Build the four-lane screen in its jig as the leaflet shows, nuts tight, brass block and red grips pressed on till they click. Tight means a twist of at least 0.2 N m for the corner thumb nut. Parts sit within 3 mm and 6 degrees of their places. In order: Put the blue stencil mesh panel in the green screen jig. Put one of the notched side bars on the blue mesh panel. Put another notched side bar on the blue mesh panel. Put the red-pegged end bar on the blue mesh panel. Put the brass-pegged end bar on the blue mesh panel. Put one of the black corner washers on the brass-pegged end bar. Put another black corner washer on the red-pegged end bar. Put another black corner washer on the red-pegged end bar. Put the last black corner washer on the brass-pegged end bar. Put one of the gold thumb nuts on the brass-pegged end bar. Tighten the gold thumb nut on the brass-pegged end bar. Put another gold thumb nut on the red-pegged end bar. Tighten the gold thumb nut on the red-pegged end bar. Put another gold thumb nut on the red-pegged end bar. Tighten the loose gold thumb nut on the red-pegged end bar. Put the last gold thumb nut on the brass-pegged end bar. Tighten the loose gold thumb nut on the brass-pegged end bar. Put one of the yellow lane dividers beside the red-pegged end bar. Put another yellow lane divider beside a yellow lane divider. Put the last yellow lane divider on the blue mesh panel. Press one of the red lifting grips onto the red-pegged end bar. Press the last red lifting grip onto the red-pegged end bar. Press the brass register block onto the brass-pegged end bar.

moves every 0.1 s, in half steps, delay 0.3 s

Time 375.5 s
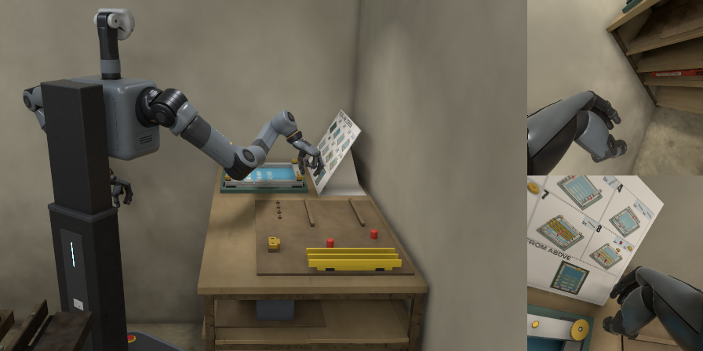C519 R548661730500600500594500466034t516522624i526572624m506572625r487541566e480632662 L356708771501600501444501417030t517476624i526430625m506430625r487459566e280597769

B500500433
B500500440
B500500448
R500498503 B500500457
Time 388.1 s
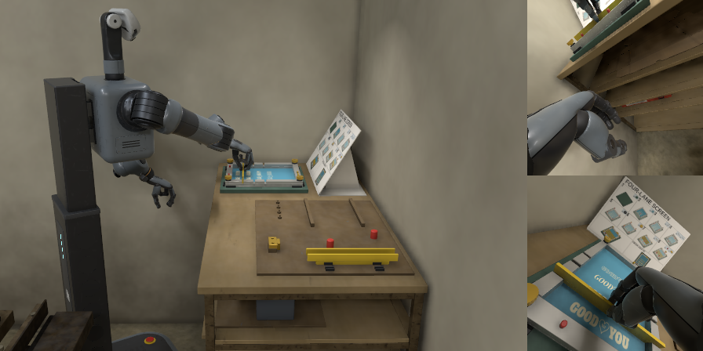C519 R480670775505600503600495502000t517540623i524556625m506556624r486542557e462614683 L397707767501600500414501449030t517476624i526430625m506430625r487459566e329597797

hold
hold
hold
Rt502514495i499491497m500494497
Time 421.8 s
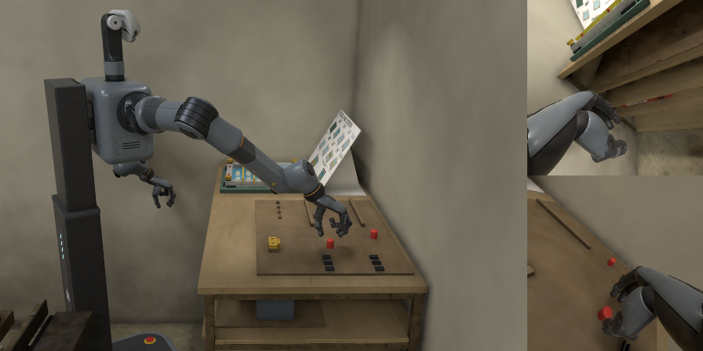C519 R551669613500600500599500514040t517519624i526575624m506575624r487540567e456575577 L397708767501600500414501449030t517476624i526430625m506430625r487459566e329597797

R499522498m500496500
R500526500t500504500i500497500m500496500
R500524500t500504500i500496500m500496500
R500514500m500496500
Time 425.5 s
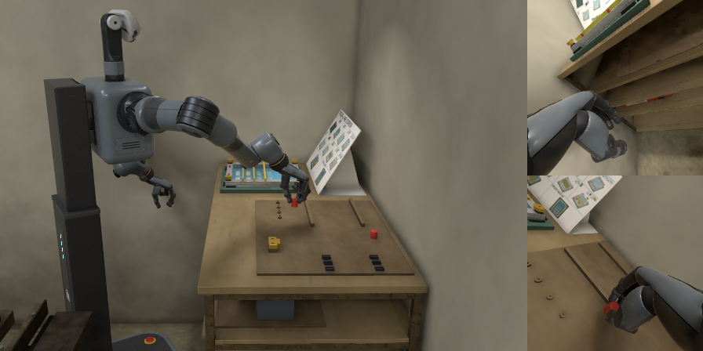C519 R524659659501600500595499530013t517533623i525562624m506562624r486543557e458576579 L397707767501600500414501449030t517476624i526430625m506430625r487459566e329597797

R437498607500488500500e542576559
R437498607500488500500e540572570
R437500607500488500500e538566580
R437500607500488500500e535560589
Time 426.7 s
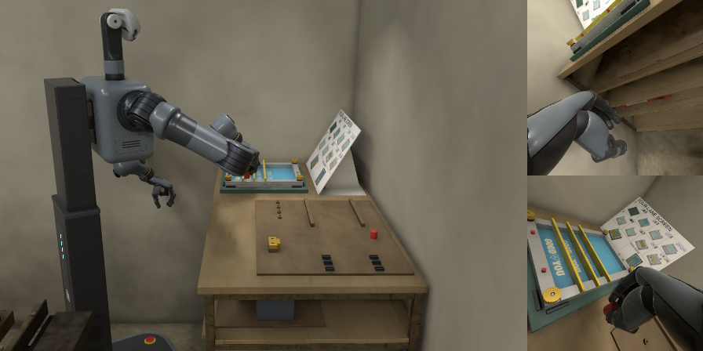C519 R482658733501600500584499554013t516533623i525562624m506562624r486543557e479617633 L397708767501600500414501449030t517476624i526430625m506430625r487459566e329597797

R451506583503492500500e479504583
R467514555e483504552
R484518525
R497514505500498500500t502521493i499491497m500487495
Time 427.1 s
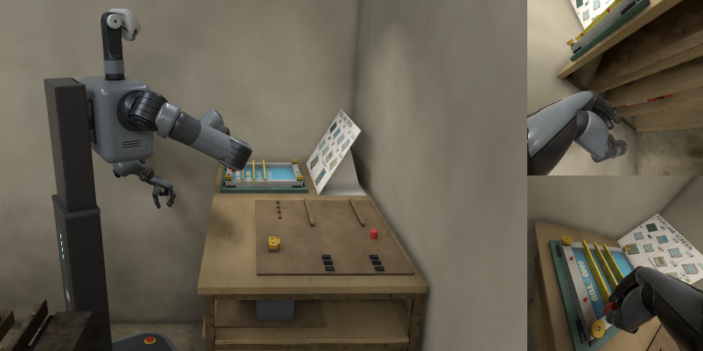C519 R470659752501600499581499559013t516533623i525562624m506562624r486543557e476619651 L397708767501600500414501449030t517476624i526430625m506430625r487459566e329597797

R500504500t502516495i499493498m500489496
hold
hold
hold
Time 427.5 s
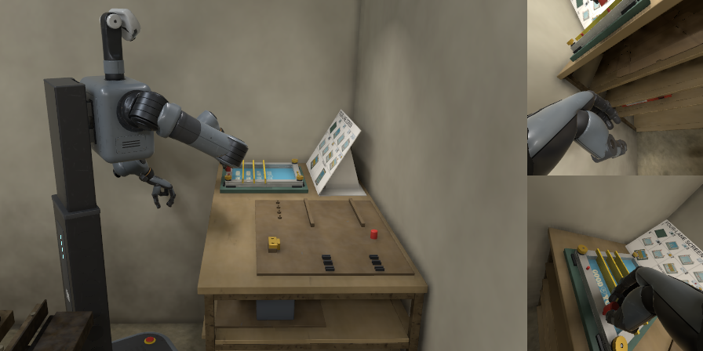C519 R465662760501600499579500561013t516533623i525562624m506562625r486543557e473620658 L397708767501600500414501449030t517476624i526430625m506430625r487459566e329597797

hold
R502500499
hold
R502500499
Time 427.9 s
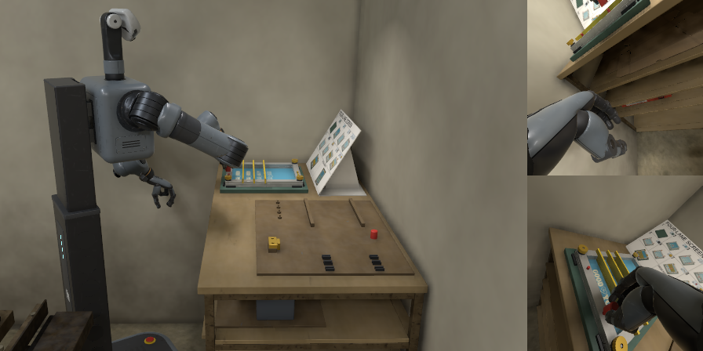C519 R465662760501600499579500562013t517533623i525562624m506562625r486543557e473620658 L397708767501600500414501449030t517476624i526430625m506430625r487459566e329597797

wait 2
R500504497502500499500
R500508497
R500508500503500498500
R500508500
hold
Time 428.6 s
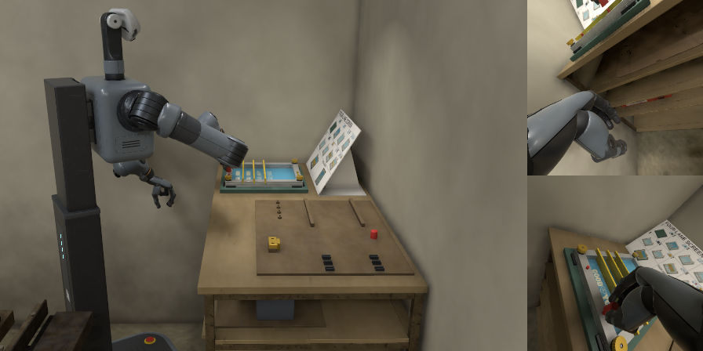C519 R466663760502600500579499562013t517533623i525562624m506562625r486543557e474620658 L397708767501600500414501449030t517476624i526430625m506430625r487459566e329597797

hold
hold
R500502500
R500508500
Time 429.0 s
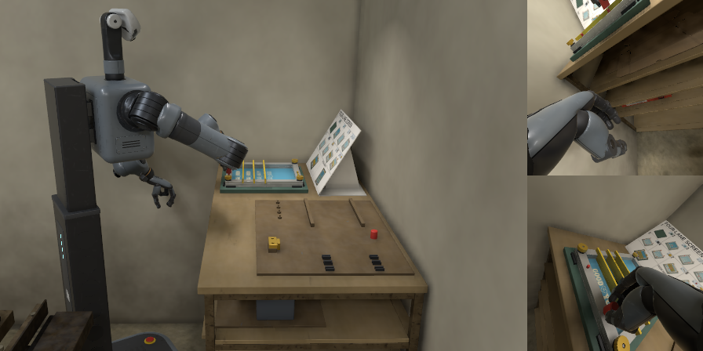C519 R466664760503600501579497562013t517533623i525562624m506562625r486543557e473621657 L397708767501600500414501449030t517476624i526430625m506430625r487459566e329597797

R500512500
R500512500
R500510500
R500510500
R500510500500502500500
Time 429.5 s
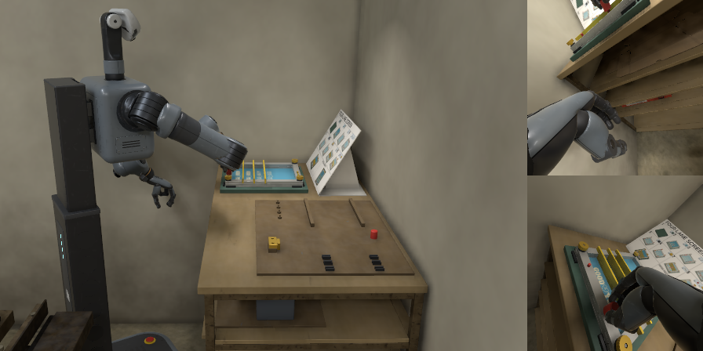C519 R466666760502600501579497562013t517533623i525562624m506562625r486543557e473621657 L397708767501600500414501449030t517476624i526430625m506430625r487459566e329597797

R499514498t501519493i499491497m500488494
R500514497t501521492i499490496m500487493
Rt502523491i499489496m500486493
hold
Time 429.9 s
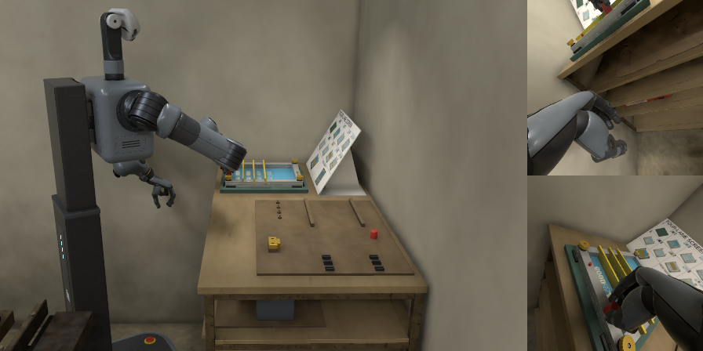C519 R466667760503600502579497561013t517533623i525562624m506562625r486543557e472622657 L397707767501600500414501449030t517476624i526430625m506430625r487459566e329597797

hold
R502510499t501513496i500494498m500492497
Rt500501500i500499500m500499500
Rt500499500i500501500m500501500
Rt500499500i500502500m500502500
Rt500499500i500502500m500502500
R500500497t500498500i500502500m500502500
R500480497t500491500i501508500m500508500r500499503
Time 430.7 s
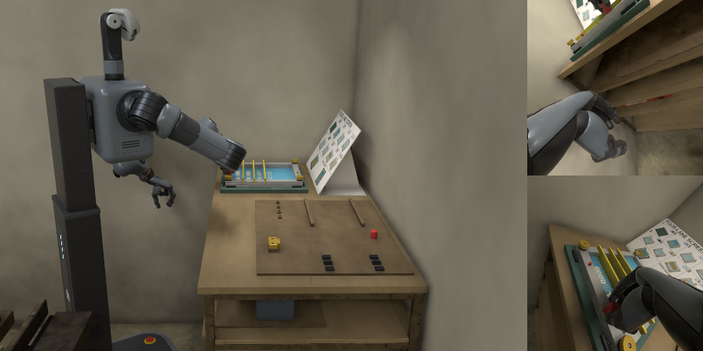C519 R466668760503600501579497561015t517531623i525563624m506563624r486543557e472622657 L397708766501600500414501449030t517476624i526430625m506430625r487459566e329597797

R505464493t500488500i501511500m500510500r500499505
R532466467500504500500r500499505e521482468
R561476436500510500500t500495500i500504500r500499505e527482435
R581486415500512500500r500499505e526486413
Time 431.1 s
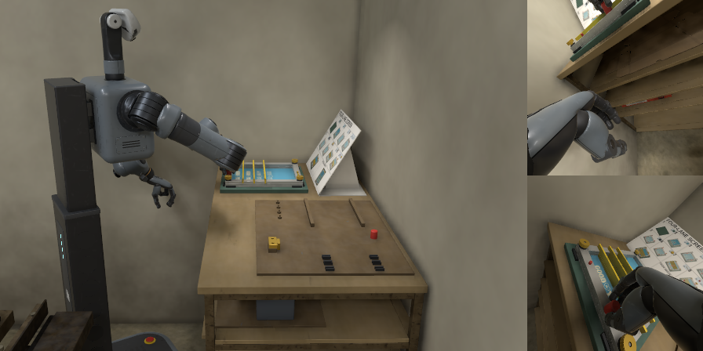C519 R466667760502600501579497561022t516528623i525567624m506567624r486543557e472622657 L397708767501600500414501449030t517476624i526430625m506430625r487459566e329597797

R587494408500512500500r500499504e519486405
R587498408498512501500e513484403
R587500408498514501500e506478408
R587500410500514500500e500474410
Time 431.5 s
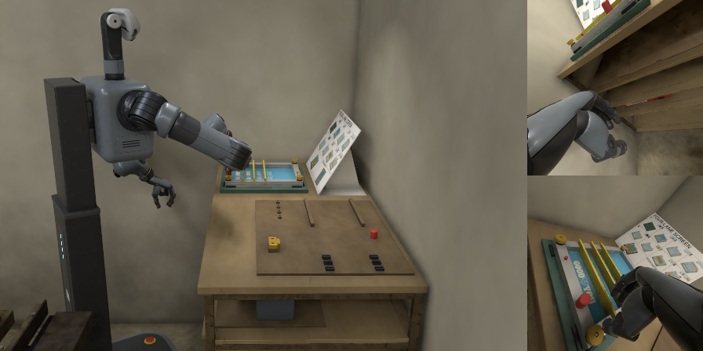C519 R477661748503600501583497556040t516519623i526576624m506575624r487541564e477619644 L397708767501600500414501449030t517476624i526430625m506430625r487459566e329597797

R589498409500514500500e496472414
R589500406498516501500e492470419
R587500408498516501500e490468429
R587500410500516500500e487466436
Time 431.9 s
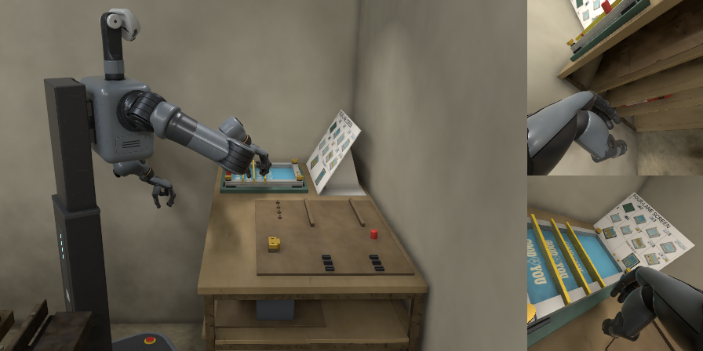C519 R496661727503600501588497548040t516518623i526575624m506575624r487541566e479614624 L397707767501600500414501449030t517476624i526430625m506430625r487459566e329597797

R589500409500516500500r500500501e486464440
R587500408500516500500
R587500408500516500500
R589500406500516500500
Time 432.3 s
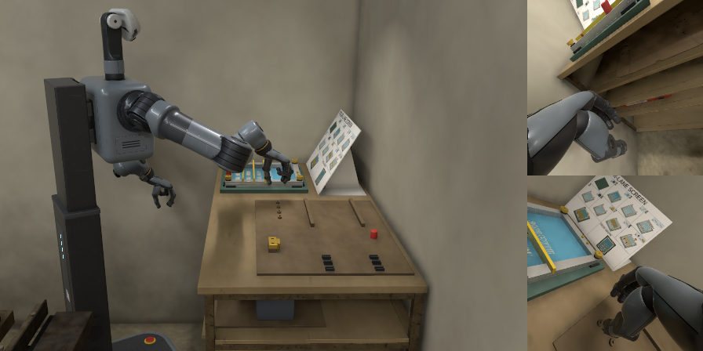C519 R516661707502600501593498537040t516518623i526575624m506575624r487541566e477607607 L397707767501600500414501449030t517476624i526430625m506430625r487459566e329597797

R589500409500516500500
R589502409500516500500e493470478
R587500408500514500500e495474484
R587500408500514500500e494488489
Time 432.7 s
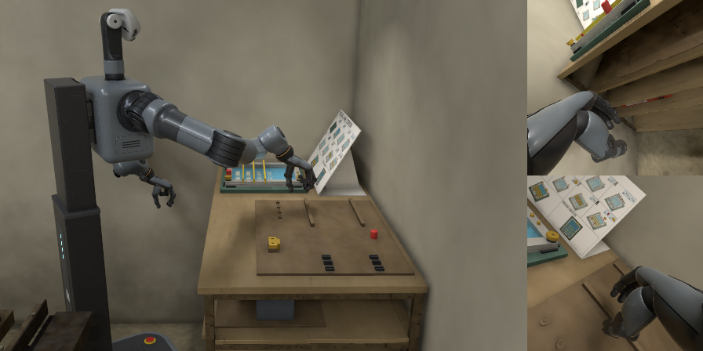C519 R537661684501600501597499525040t516518623i526575624m506575624r487541567e472599596 L397707767501600500414501449030t517476624i526430625m506430625r487459566e329597797

R587502408500516500500e502490499
R587504408500516500500e504498505
R589502409500514500500e506502511
R586508409500512500500
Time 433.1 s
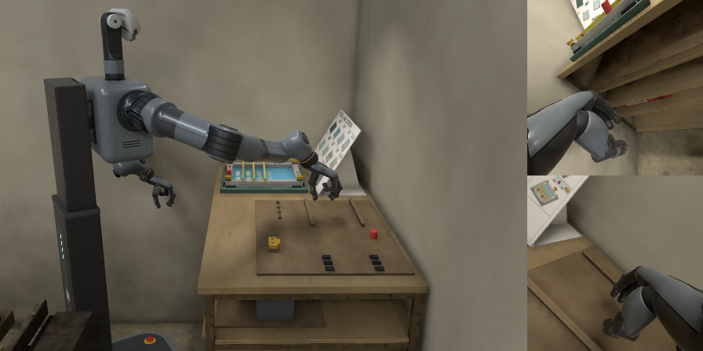C519 R554661666501600501599499515040t516518623i526575624m506575624r487541567e472596593 L397707767501600500414501449030t517476624i526430625m506430625r487459566e329597797

R587508410499512498500
R578516418499512498500
R566524429499510498500
R540532458499508498500
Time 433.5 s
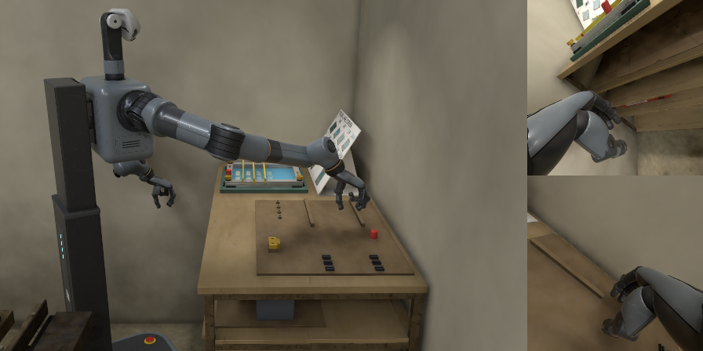C519 R574662646500600501600500504040t516518623i526575624m506575624r487541567e474596596 L397708767501600500414501449030t517476624i526430625m506430625r487459566e329597797

R516532485
R503522498
hold
hold
